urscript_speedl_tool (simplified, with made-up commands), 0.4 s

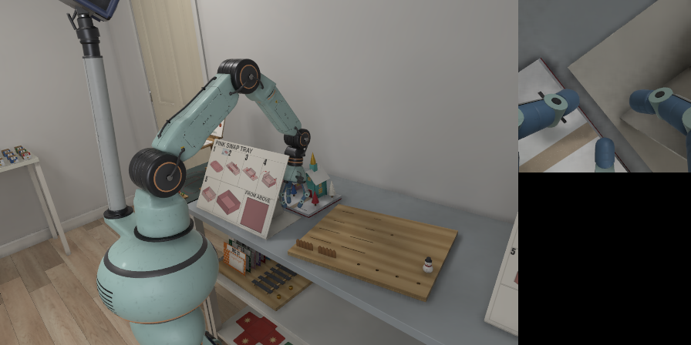R 55 648 1259, -17 98 -14, -93 -11 35, 48, tips 0 -32 147, 27 16 147, -28 16 147. Base. Camera 701, -4 38 93, 99 10 0

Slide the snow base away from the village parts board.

speedl(in_tool([0.005, 0.002, 0.017, -0.01, 0.00, -0.03]), a=5)
rq_move(168)
set_thumb([0.000, 0.000, 0.000])
set_index([0.000, 0.000, 0.000])
set_middle([0.000, 0.000, 0.000])
set_base([0.000, 0.000, 0.000])
